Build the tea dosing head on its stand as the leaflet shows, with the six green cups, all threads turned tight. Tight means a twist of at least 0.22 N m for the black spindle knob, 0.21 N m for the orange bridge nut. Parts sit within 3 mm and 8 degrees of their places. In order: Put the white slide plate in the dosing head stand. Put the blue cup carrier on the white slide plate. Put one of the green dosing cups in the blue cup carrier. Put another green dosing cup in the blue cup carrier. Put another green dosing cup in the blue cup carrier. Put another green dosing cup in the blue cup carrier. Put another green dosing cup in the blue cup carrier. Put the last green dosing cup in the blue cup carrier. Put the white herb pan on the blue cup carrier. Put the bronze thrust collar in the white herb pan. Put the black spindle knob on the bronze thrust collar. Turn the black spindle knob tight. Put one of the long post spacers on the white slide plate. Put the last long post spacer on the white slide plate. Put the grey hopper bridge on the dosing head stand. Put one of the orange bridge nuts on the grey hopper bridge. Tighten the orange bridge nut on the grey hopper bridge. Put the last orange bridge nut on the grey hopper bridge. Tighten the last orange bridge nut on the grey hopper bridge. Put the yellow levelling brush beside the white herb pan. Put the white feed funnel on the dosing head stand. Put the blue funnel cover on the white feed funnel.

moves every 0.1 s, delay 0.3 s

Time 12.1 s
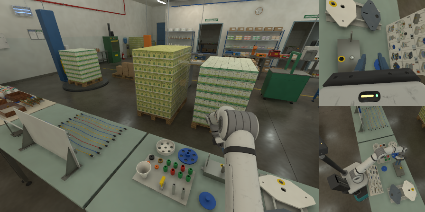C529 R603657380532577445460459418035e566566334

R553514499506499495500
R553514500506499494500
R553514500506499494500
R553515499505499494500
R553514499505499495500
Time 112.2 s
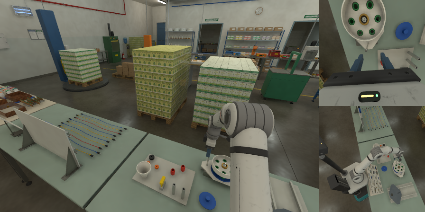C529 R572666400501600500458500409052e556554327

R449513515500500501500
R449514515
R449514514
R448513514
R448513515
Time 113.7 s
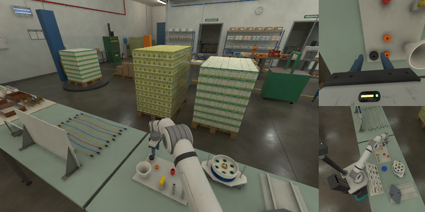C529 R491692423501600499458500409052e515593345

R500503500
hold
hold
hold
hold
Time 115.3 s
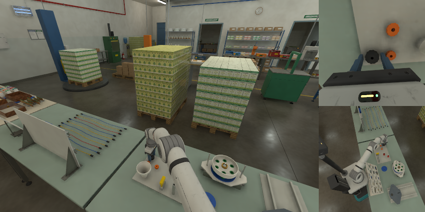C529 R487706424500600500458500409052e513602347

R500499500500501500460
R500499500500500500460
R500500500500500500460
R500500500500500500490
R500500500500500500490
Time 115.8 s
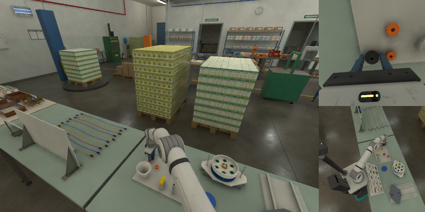C529 R487706424500600500457500410042e513602347

R500500500500500500490
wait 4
R502493499
R505485498500499500500
R517476495
R528472492500499500500
R531476491500492500500
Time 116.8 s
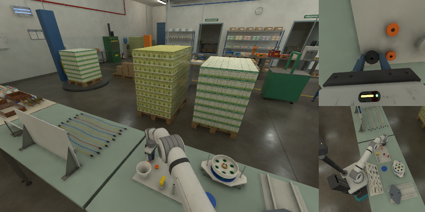C529 R487705423500600500457500410041e513602347

R529483491500485500500
R533485490499482500500
R542482488499482500500
R548480486500483500500
R550479485500483499500
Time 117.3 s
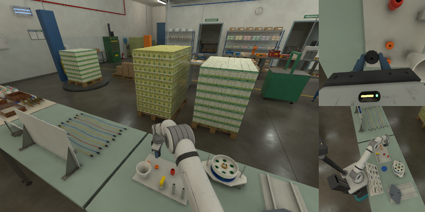C529 R502693419500600500472500404041e523583344

R550479486500483499500
R549479486500484500500
R549479486500484500500
R550479485499483499500
R550480485499483499500
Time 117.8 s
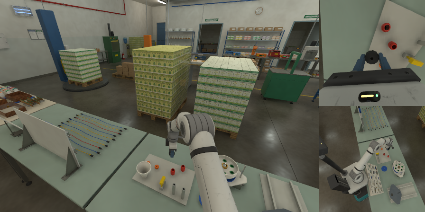C529 R528682412500600500504500400041e537567337

R550480486500484500500
R550479486500484500500
R549479486500483500500
R549480485500483499500
R550479486500484499500
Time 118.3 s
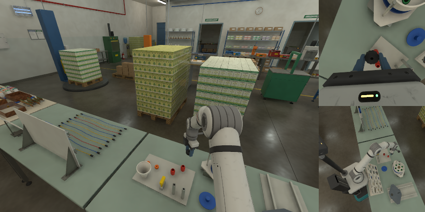C529 R555672405500600500534500406041e551557329

R549479486499483500500
R547481486499483500500
R540487488500482500500
R533493491500482499500
R532502491500486499500
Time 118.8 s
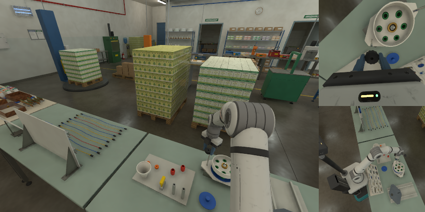C529 R582660397500600500562500422041e563551322

R533512491500491500500
R528527492
R519537495
R509533497
R503521499
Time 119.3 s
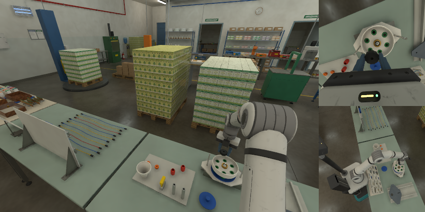C529 R600662392500600500580500440041e572553321

R500508499
R499502500
hold
R500500500
hold
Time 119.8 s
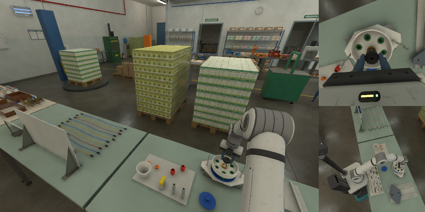C529 R604674391500600500580500440041e575558324

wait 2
R500504500
R500508500
R500509500
R500508500
R500508499
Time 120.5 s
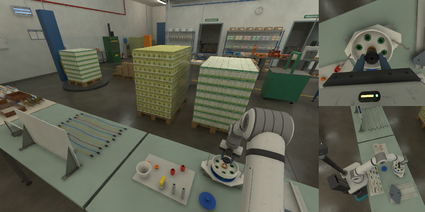C529 R604675391500600500580500439041e575559325

R500508499
R500507500
R500505500
hold
R500501500
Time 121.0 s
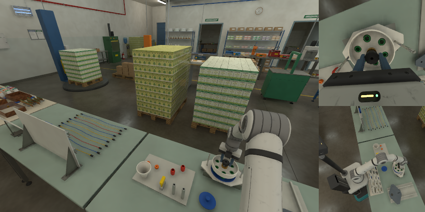C529 R604679391500600500580500440041e576561327

hold
hold
R500501500500521500500
R500501500500543500500
R500501500500551500500
R500501500500552500500
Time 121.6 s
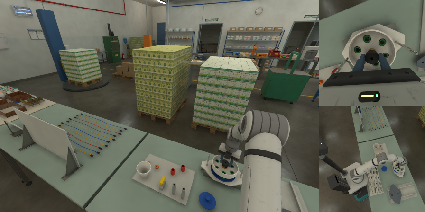C529 R604681391500600500572500430041e576562327

R500501500500552500500
R500501500500552500500
R500501500500552500500
R500501500500553500500
R500501500500553500500
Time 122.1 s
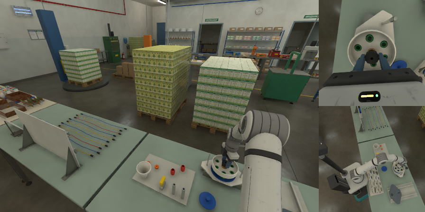C529 R604681391500600500494500400041e576562327

R500501500500552500500
R500501500500552500500
R501501500500552500500
R501501500500552500500
R501501500500553500500
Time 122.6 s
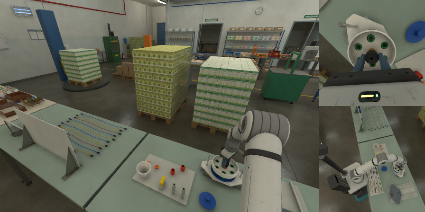C529 R604681391500600500410500457041e576561327

R501501500500553500500
R501501500500552500500
R501501500500552500500
R501500500500552500500
R501500500500552500500
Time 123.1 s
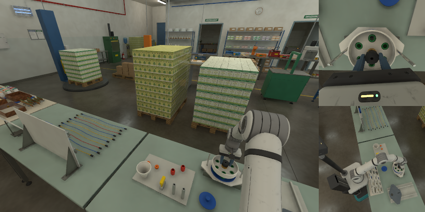C529 R604681391500600500409500542041e576561327

R501500500500553500500
R501500500500553500500
R501500500500552500500
R501500499500552500500
R501500499500552500500
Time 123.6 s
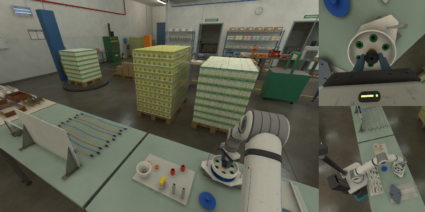C529 R604681391500600500483500599041e576561327

R501500499500552500500
R501500499500553500500
R501500499500553500500
R500500499500552500500
R500500499500552500500
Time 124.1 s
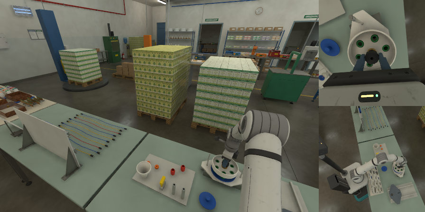C529 R604681391500600500578500562041e576562327

R500500499500549500500
R500500499500530500500
R500500499500511500500
hold
hold
